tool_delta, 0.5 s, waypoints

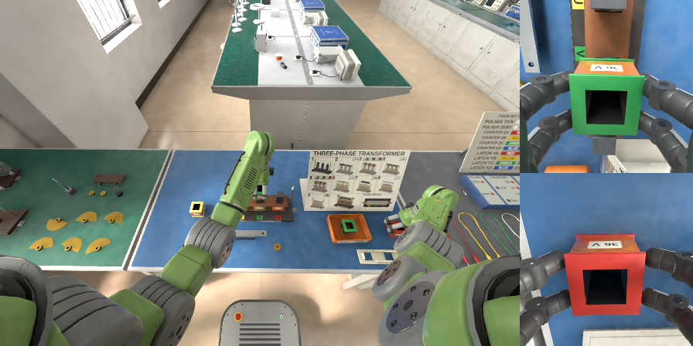R 599 823 331, 0 100 0, -100 0 1, 57, tips 18 -37 137, 18 36 137, -18 36 136, -18 -36 136. L -1 672 436, 0 100 0, 1 0 100, 45, tips 18 30 146, 18 -31 146, -18 -31 146, -18 30 146. Base. Head 0 52. Camera 1675, 0 79 61, 100 0 0

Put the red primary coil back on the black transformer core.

R501499504500500500489t500505494i500494494m500497494r500503496 L500500499500500501485t500479494i500529490m500530489r500470489 B500500500
